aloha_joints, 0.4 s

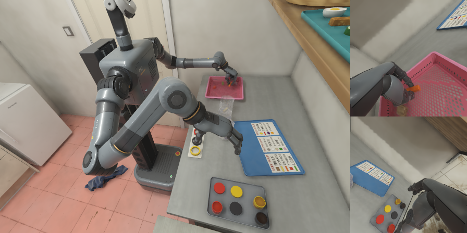R joints 11 66 17 129 67 -93 27, 500 -361 364, 1 0 -100, 100 8 1, 96, tips 17 -13 122, 29 106 123, 6 107 125, -18 107 121. L joints 2 46 -3 100 40 -60 10, 563 433 71, 0 0 -100, -100 3 0, 0, tips 16 -35 123, 24 -57 125, 6 -44 66, -13 -42 58. Torso joints 699. Base. Camera 503 -676 780, -27 67 -69, 96 25 -13
[0.032, 0.802, -0.058, 1.746, 0.701, -1.039, 0.174, 0.00, 0.016, -0.035, 0.123, 0.024, -0.057, 0.125, 0.006, -0.044, 0.066, -0.013, -0.042, 0.058, 0.188, 1.148, 0.300, 2.244, 1.171, -1.631, 0.478, 1.00, 0.017, -0.013, 0.122, 0.029, 0.106, 0.123, 0.006, 0.107, 0.125, -0.018, 0.107, 0.121, 0.699, 0.000, 0.000, 0.000]

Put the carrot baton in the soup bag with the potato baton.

[0.064, 0.744, -0.148, 2.003, 0.504, -1.261, 0.453, 0.00, 0.018, -0.041, 0.122, 0.024, -0.051, 0.122, 0.006, -0.045, 0.064, -0.013, -0.042, 0.056, 0.188, 1.148, 0.300, 2.244, 1.171, -1.632, 0.479, 1.00, 0.017, -0.013, 0.122, 0.029, 0.106, 0.124, 0.006, 0.107, 0.125, -0.018, 0.107, 0.121, 0.699, 0.000, 0.000, 0.000]
